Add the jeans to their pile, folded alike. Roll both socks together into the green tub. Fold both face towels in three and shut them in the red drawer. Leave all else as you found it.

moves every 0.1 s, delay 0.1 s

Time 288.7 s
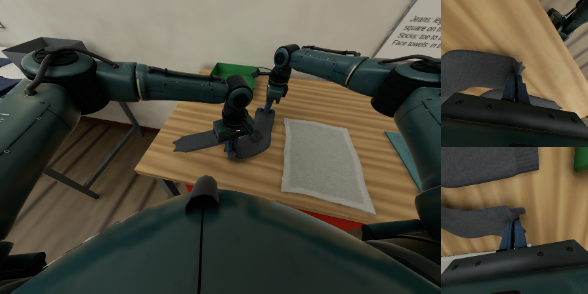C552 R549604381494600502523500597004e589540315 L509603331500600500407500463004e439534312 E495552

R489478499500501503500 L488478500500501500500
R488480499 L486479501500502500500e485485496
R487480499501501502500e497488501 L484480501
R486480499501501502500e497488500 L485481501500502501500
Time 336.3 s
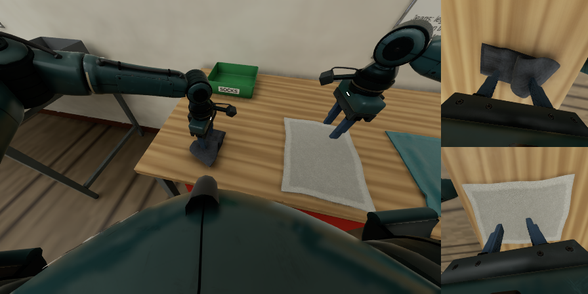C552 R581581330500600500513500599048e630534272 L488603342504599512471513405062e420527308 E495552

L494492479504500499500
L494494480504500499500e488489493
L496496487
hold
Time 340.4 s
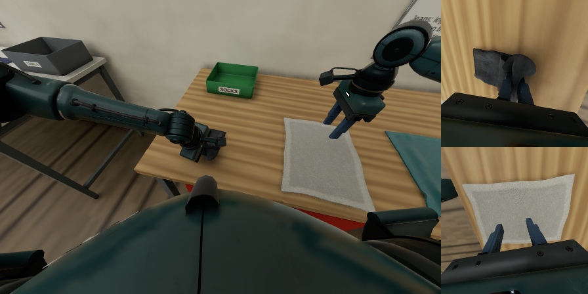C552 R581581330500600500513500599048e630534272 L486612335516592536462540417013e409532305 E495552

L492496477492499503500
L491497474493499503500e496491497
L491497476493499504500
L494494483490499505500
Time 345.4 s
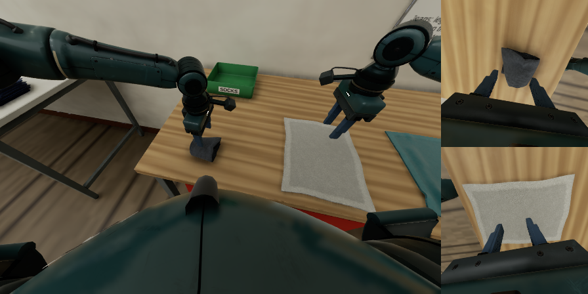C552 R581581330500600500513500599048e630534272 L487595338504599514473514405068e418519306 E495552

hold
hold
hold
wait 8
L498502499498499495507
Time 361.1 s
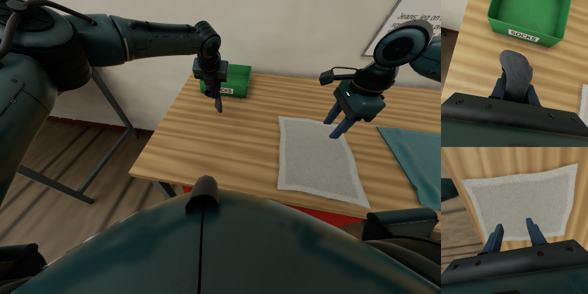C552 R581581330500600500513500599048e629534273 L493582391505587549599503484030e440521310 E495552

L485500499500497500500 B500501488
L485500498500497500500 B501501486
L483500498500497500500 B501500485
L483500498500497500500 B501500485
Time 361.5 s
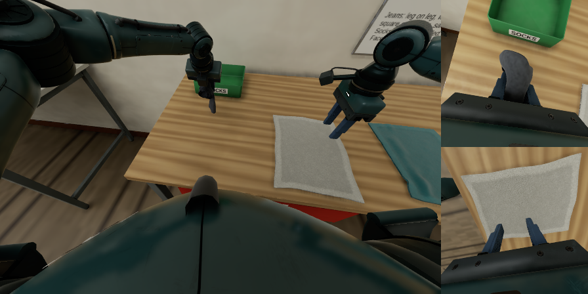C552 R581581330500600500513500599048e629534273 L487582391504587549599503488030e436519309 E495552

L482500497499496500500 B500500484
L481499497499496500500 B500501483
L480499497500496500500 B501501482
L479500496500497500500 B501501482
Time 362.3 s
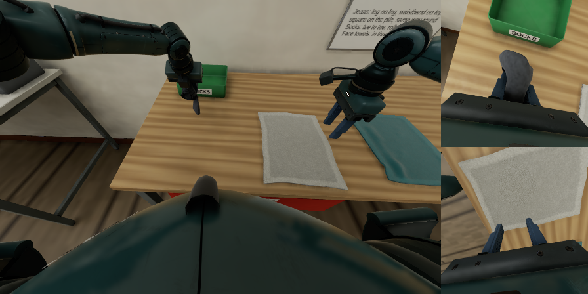C552 R581581330500600500513500599048e629534273 L470582387498587549600503499030e423516306 E495552

L475500494500495500500 B501501478
L475500493500495500500 B501501478
L476500492500495500500 B501500477
L475500492500495500500e484494491 B501500477
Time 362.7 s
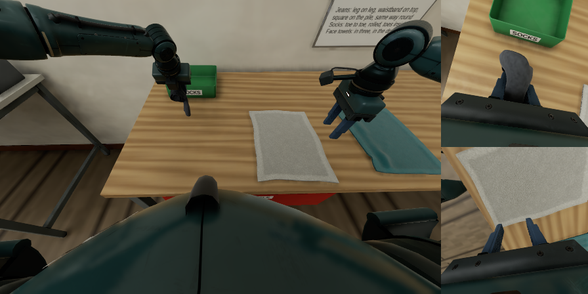C552 R581581330500600500513500599048e629534273 L459582385495587549600503505030e415514303 E495552

L474500492500495500500e484494490 B501500476
L474500491500495500500e484495490 B501501476
L474500490499495500500 B501501475
L474499489499495500500 B501501475
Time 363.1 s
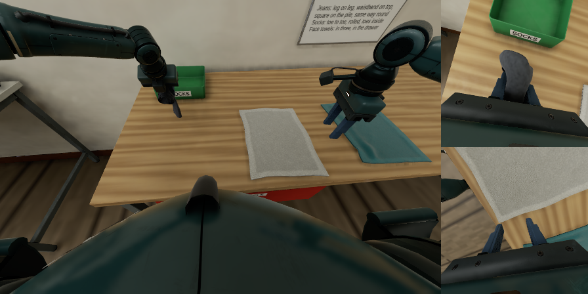C552 R581581330500600500513500599048e629534273 L448582381491587548599503513030e408512299 E495552

L474500489500495500500 B501500475
L474500489500495500500 B501500475
L474500488500495500500 B501501475
L474500487500495500500e484496486 B501501474
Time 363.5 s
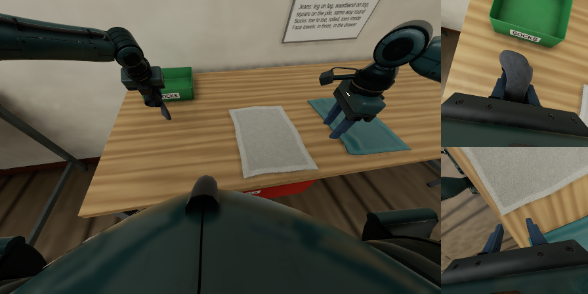C552 R581581330500600500513500599048e629534273 L437582376488587547598503520030e400512293 E495552

L474500486500495500500 B501501474
L475499486500494500500 B501501474
L475500486500494500500 B501501475
L475500486500495500500 B501500475
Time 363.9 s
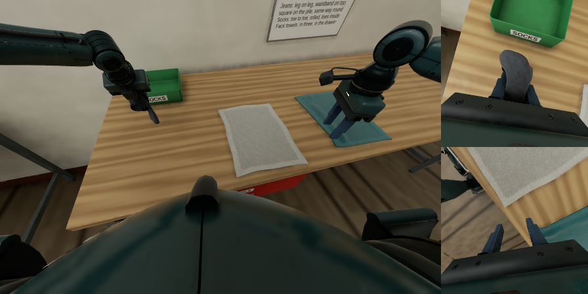C552 R581581330500600500513500599048e629534273 L426582370484587546596503528030e393511287 E495552

L475500485499495500500 B501500475
L476500484500495501500e487498483 B501500474
L477500484500495501500 B501501475
L477500484500495500500 B501501475
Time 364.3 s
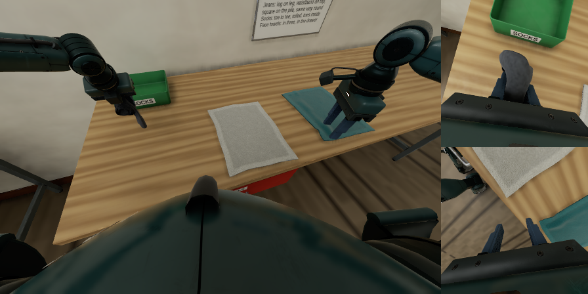C552 R581581330500600500513500599048e629534272 L414582363480587545593503536030e385511279 E495552

L477500484500495500500 B501501476
L478500483500495500500 B501501476
L480499484500495500500 B501500477
L480500483499495500500 B501500477
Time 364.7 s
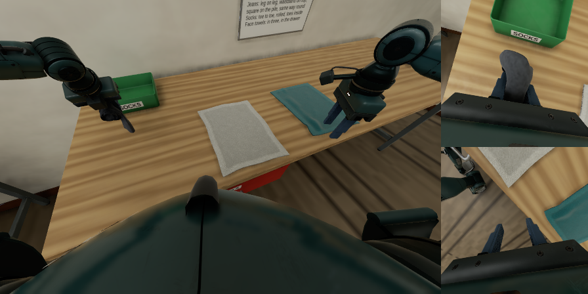C552 R581581330500600500513500599048e629534273 L406582356477587544591503541030e380512272 E495552

L480500484500495500500e490501482 B501500477
L481500483500495500500e490503482 B501501477
L482500483500495500500e490506482 B501501478
L483500484500496500500 B501501479
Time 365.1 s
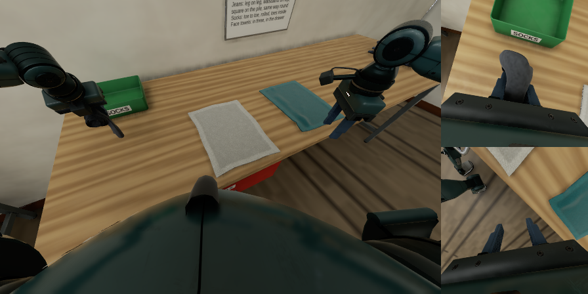C552 R581581330500600500513500599048e629534273 L398582349474587541588503548030e375514264 E495552

L483499485500496500500 B501500480
L484500484500496500500 B501500480
L485500485500496500500 B501501481
L485500485499496500500 B501501482
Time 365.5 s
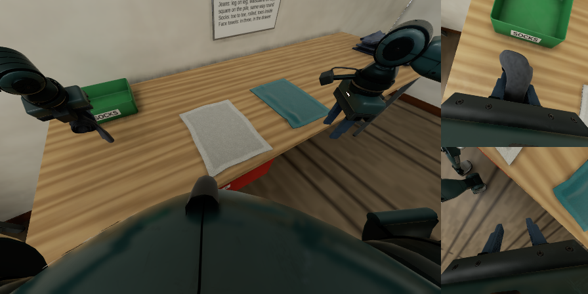C552 R581581330500600500513500599048e629534273 L391582342472587540585503553030e371518256 E495552

L486500486500496500500 B501500483
L488500486500496501500 B501500483
L489499486500497501500 B500500484
L489500487500497500500 B500501485
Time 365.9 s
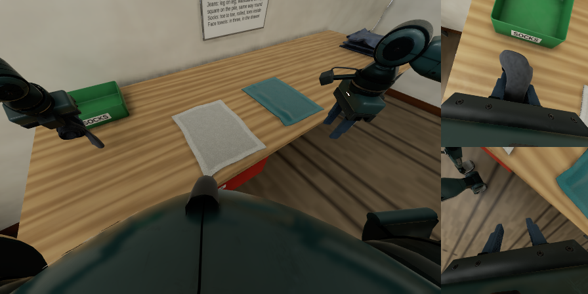C552 R581581330500600500513500599048e629534273 L385582336469587538582503558030e368522249 E495552

L489501488500497500500 B501501486
L490500489500497500500 B501500487
L491500489 B501500488
L493499490500498500500 B500500488
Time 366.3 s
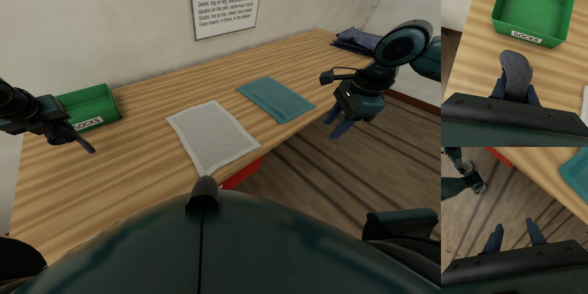C552 R581581330500600500513500599048e629534272 L381582331468587537579503561030e367527243 E495552

L493500491500497500500 B500500489
L494500492 B500500491
L495499493500498500500 B501501492
L495499494 B500501493
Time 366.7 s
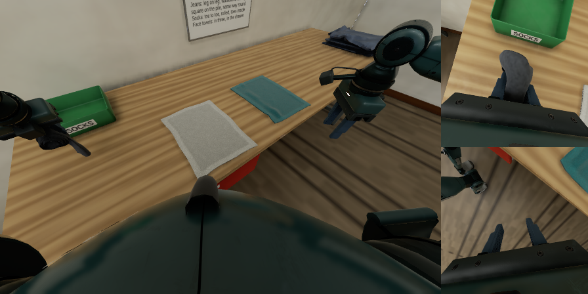C552 R581581330500600500513500599048e629534272 L378582327467587536578503563030e366532239 E495552

L495500495500499500500 B500500494
L497500495500499500500 B500500495
L498500496 B501500496
L498501498 B500500497
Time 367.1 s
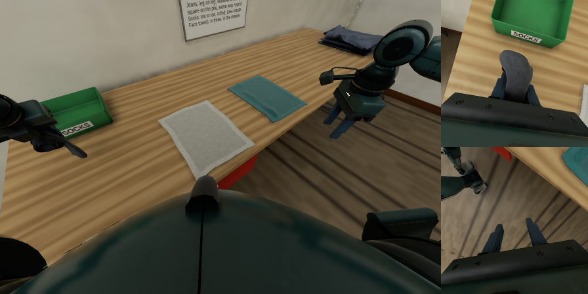C552 R581581330500600500513500599048e629534272 L377582325467587536576503564030e365534236 E495552

L498500498500499500500
hold
hold
hold
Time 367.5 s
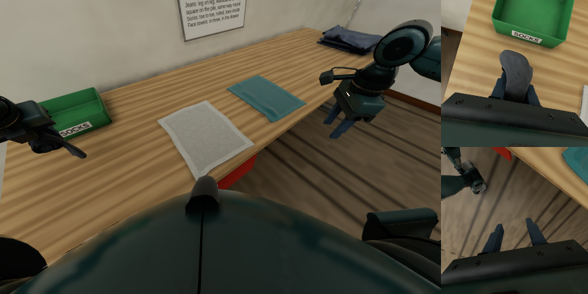C552 R581581330500600500513500599048e630534272 L376582324466587535576503565030e365535236 E495552

hold
hold
hold
E504499
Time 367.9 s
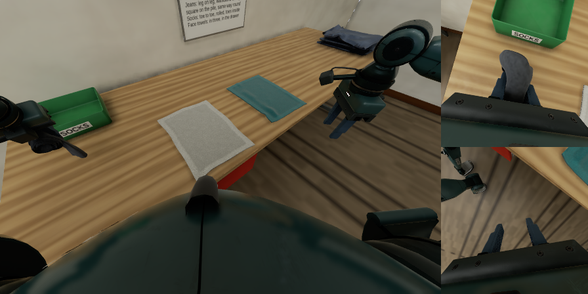C552 R581581330500600500513500599048e630534272 L376582324467587535576503565030e365535236 E495552

E523496
E553490
E587484
E610480
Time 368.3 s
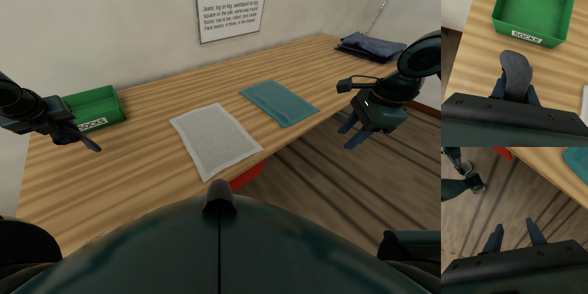C551 R593581319500600500525500597048e633534256 L388582339471587539583503555030e367536252 E502551

E618479
E606482
E576487
hold
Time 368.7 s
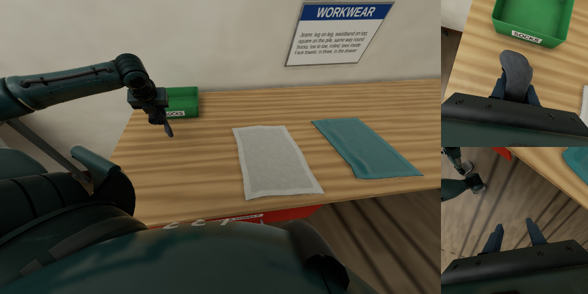C546 R621582267500600500567500575048e629535192 L448583378492587548599503511030e390537310 E529546

hold
hold
hold
hold
hold
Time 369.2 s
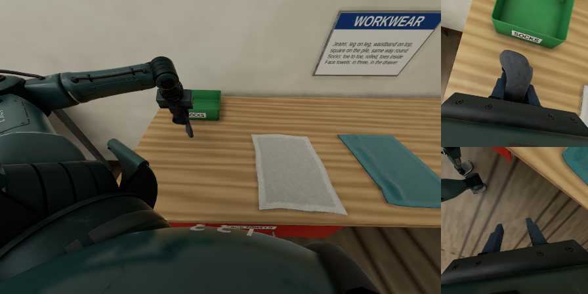C545 R624583255500600500574500568048e624536179 L462584382497587549600503501030e398537320 E535545

hold
hold
L497491515500501500500
L494483531
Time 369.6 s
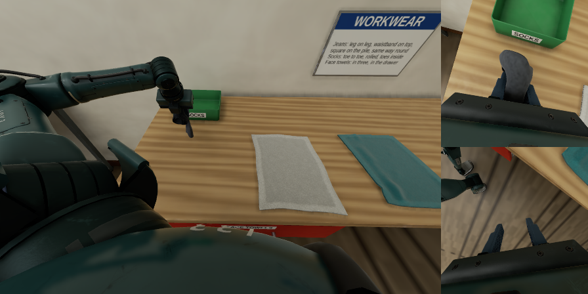C545 R624583255500600500574500568048e624536179 L462584382497587548600503501030e398537321 E535545

L494479538500501500500e510489511
L494481538500501500500e512492512
L494489537
L494495538
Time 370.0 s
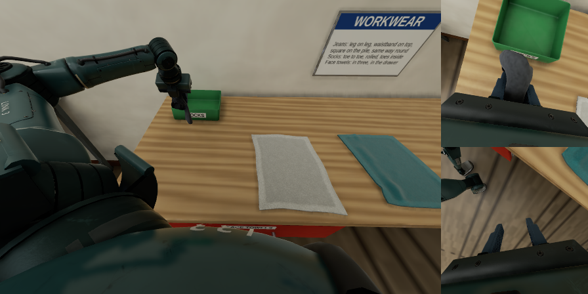C545 R624583255500600500574500568048e624536179 L459575400498588548600503500030e403532326 E535545

L494499538
L494500537
L494500536
L494500537
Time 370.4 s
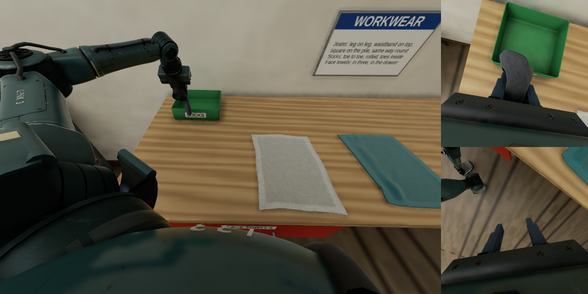C545 R624583255500600500574500568048e624536179 L456575416498588548600503500030e411528331 E535545

L494500538
L494500537
L495500537
L495502537500500500500
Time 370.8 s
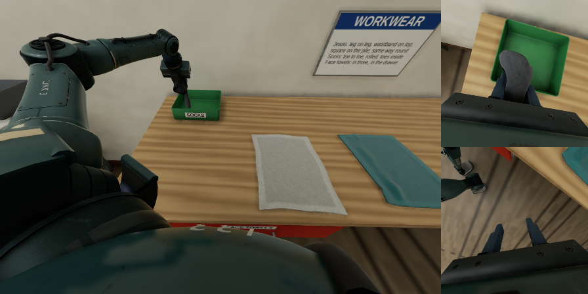C545 R624583255500600500574500568048e624536179 L454575430498587548600503500030e419526336 E535545

L495513534
L495524529
L497531517
L501534506e510512504
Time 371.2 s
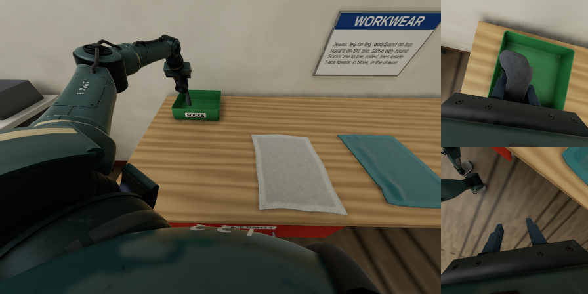C545 R624583255500600500574500568048e624536179 L452584444498588548600503500030e436532344 E535545

L502535500
L504534499
L511531499
L520526500
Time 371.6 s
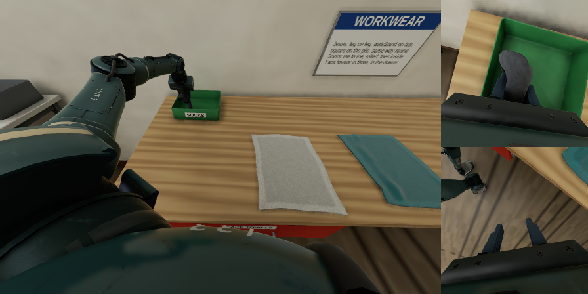C545 R624583255500600500574500568048e624536179 L454598444497587548600503500030e438537345 E535545

L529525499
L533525499
L534523499
L531520499
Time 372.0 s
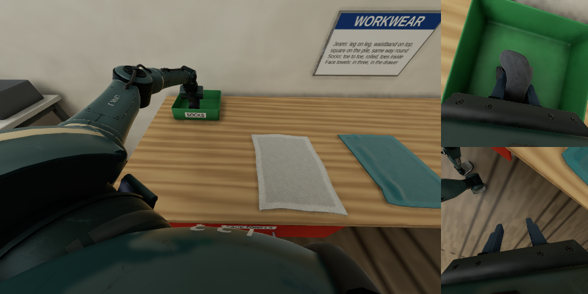C545 R624583255500600500574500568048e624536179 L466607444498587549600503500030e445541347 E535545

L524516499
L516512499
L508507500
hold
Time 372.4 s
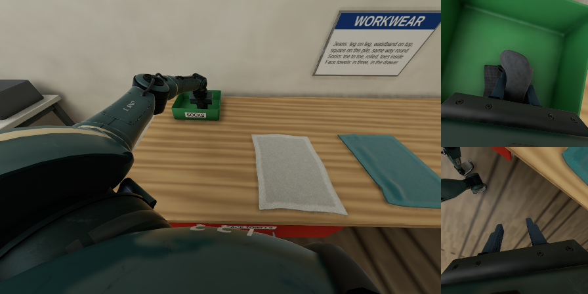C545 R624583255500600500574500568048e624536179 L475613444497587549600503500030e454546348 E535545

L501500500
hold
hold
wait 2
L499500501
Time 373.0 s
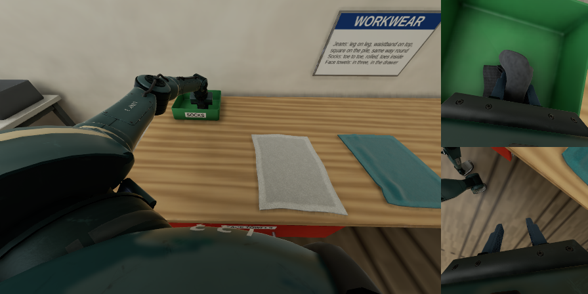C545 R624583255500600500574500568048e624536180 L475613444497587549600503500030e455547348 E535545

hold
hold
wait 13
L498500499499500494500
L495500499499500488500
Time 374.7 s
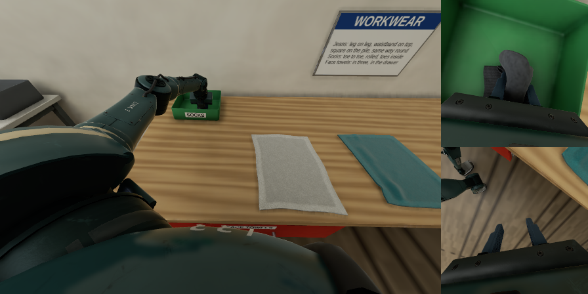C545 R624583255500600500574500568048e624536179 L475613444497587549600503500030e455547348 E535545

L493499499500500486500
L494499499500500486500
L494499499499500486500
L494499499500500487511
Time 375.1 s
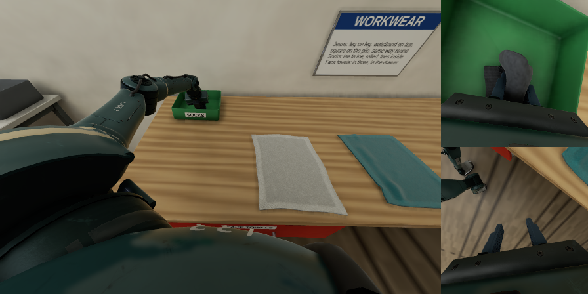C545 R624583255500600500574500568048e624536180 L473613443514587548599485500030e446547347 E535545

L493498500500500496500
L492499500500500506516
L492499500500500511500e506491502
L492499500500500512516
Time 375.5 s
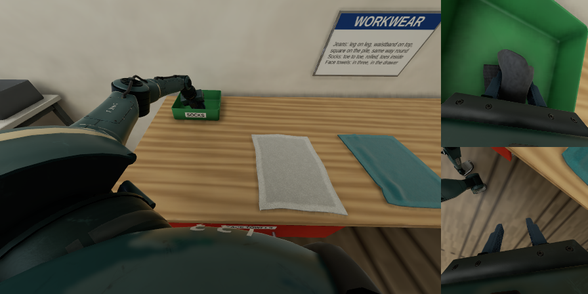C545 R624583255500600500574500568048e624536179 L469613443517586548598481500052e442547346 E535545

L495498500501500510500
L497499500500500508518
L497499501500500506500
L498499500500500506518
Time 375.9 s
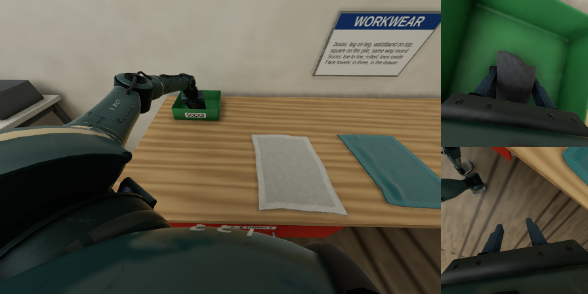C545 R624583255500600500574500568048e624536179 L467612443506587548600493500074e444545347 E535545

L499499500500500506500
L499499500500500506500
L499499500500500504500
L499496499
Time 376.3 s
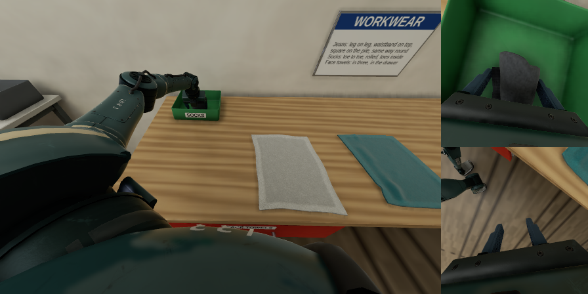C545 R624583255500600500574500568048e624536179 L466612443498588548600503499092e447544347 E535545

L500487495
L499477491
L499470489
L499469488e480475494
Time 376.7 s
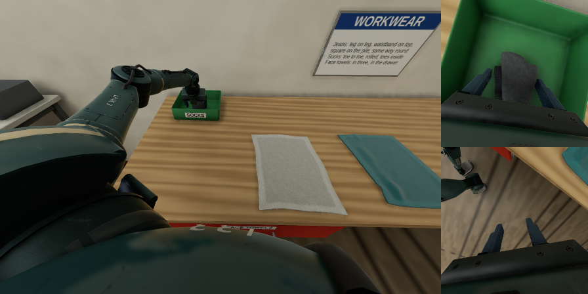C545 R624583255500600500574500568048e624536179 L466605441498588548600503500092e440538346 E535545

L500465489e483477494
L500459489500500500500e483479493
L500456490e485481493
L499459491e488483493
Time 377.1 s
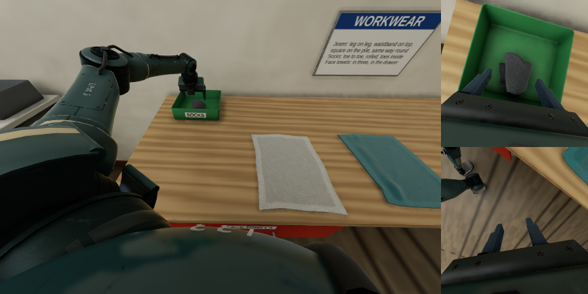C545 R624583255500600500574500568048e624536179 L466589436498587548600503499092e433528343 E535545

L500475495
L500492498
hold
hold
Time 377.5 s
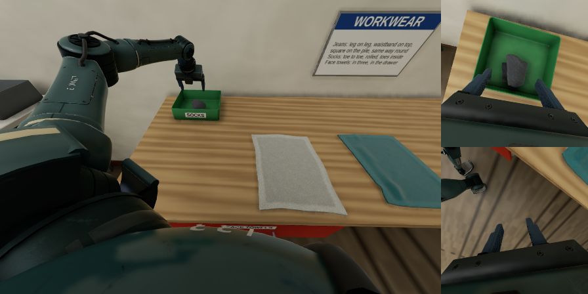C545 R624583255500600500574500568048e624536179 L466580434498588548600503499092e431526342 E535545

R493501503500499500500 L507501487500507502497
R487502506 L514503473499514504500
R484503508501498499500 L516503466498517505496
R484503508 L516503466498517505495
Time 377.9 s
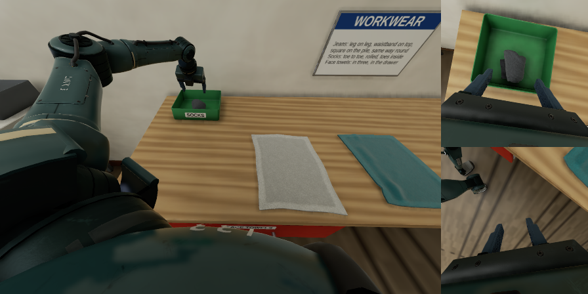C545 R621583256500600500573500568048e624536181 L469581429500588548599506490089e427525340 E535545

R484503508500498500500 L517503467498516504500
R484502507 L517504466497516504500
R483502508500498500500 L517504466497517504500
R484503508501498500500 L516503466498517505495
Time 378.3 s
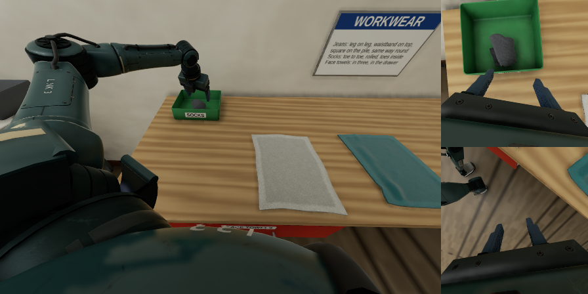C545 R613584260501600501571499570048e626535186 L477582412506590544592512463084e419526336 E535545

R484503508 L516504466498516505500
R484503507501499500500 L517504466498516504500
R484503508501498499500 L516504467497516504500e496498497
R484502508500498499500 L515503467497517504495e498497498
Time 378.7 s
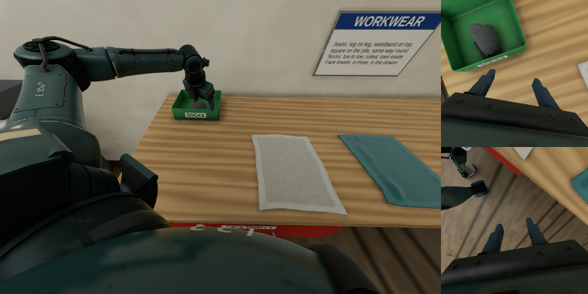C545 R607586262501600502570498572048e626535189 L483584399510591540581516444079e416527335 E535545

R484502508500498500500 L516503466498517505500e499498499
R484503508500498500500 L516504466498517505500e500499500
R484503507501498500500 L516504466498516504500e503498501
R484503507 L516504466497516504496
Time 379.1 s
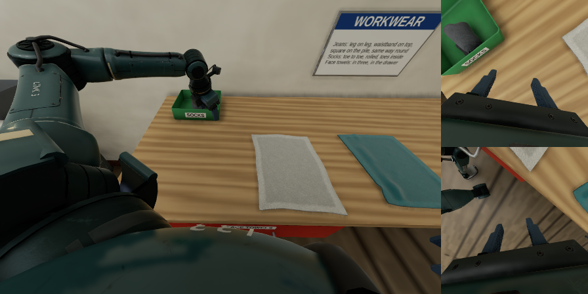C545 R600587266502600502567497574048e627535195 L490585385513593535563520425074e416526335 E535545

R484503508501498500500 L516504466498517504500
R484502508e500495516 L516504466498517505497
R484502508500498499500 L515504466498516505500
R484502508 L515503466497516504500
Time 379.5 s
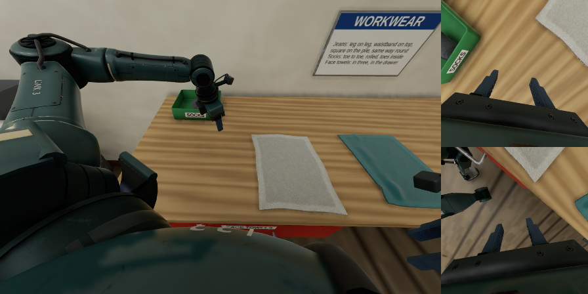C545 R593588269502600503566496575048e628534201 L497587371514595529542521411067e417525335 E535545

R484503508501498500500 L516503466497517504500
R484503507501498500500 L516504466498517504495e515490505
R484503507 L516504466498516505500e516489506
R484503508500499500500 L515503466498516505500e518493507
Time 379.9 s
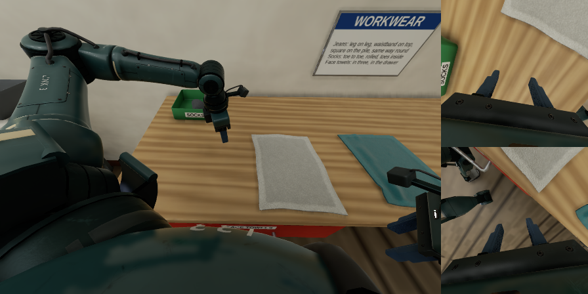C545 R586589272503600504563495577048e628533208 L504588356514596522517520403062e422522337 E535545

R484503508500498500500 L515504466498517504500e519492506
R484503508501498500500 L515503466498517504495e522492506
R484502508501498500500 L515503466497516505500e524493507
R484502508 L515504467497516505500e526494507
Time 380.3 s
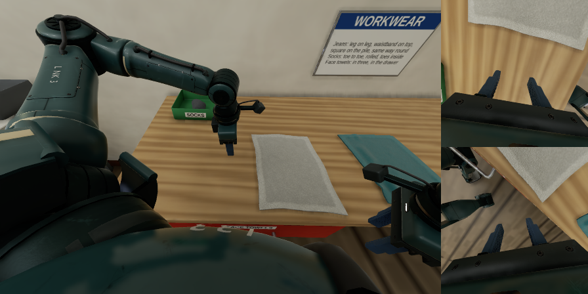C545 R580590276503600504562495579048e627533216 L511589341512598516492518402057e431518340 E535545

R484502508500498500500 L515504467498516504500e528492505
R484503507501498499500 L514503467498516504495
R484503507501498499500 L515502466498517504500
R484503508 L515503467498517504500
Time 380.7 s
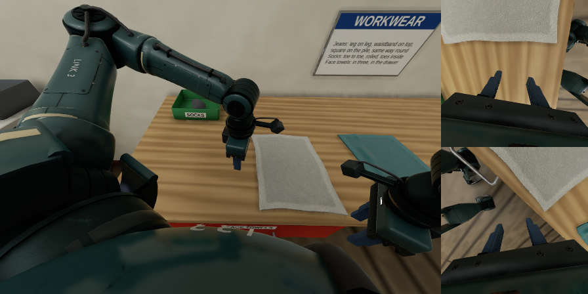C545 R572591279504600505559494580048e625532226 L518591325508599510465512407052e447515343 E535545

R484502508500499500500 L514504466498516504500
R485502507501498500500 L513503469498515504500
R491502504 L509502480498510503500
R497501502 L503501494499504501497
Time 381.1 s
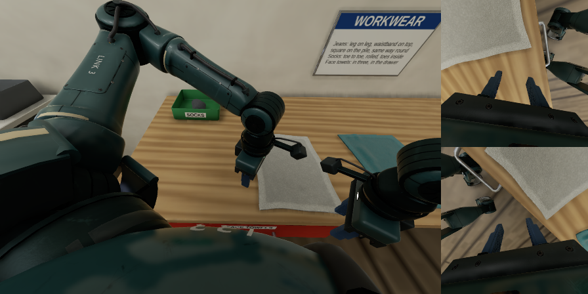C545 R566592282504600506558493581048e623532232 L523592313505600507445508417052e458514343 E535545

L500500500
hold
hold
hold
E492502
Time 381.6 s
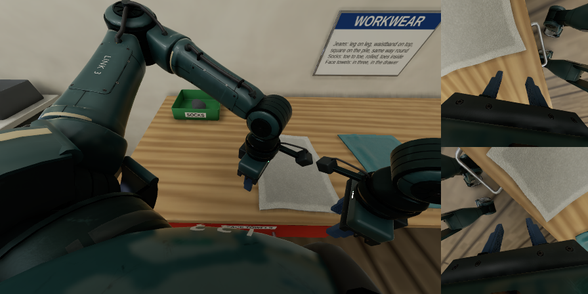C545 R565592282504600506557493582048e622533233 L524592311504600506442507419049e460514343 E535545

E468509
E436519
E406527
E391531
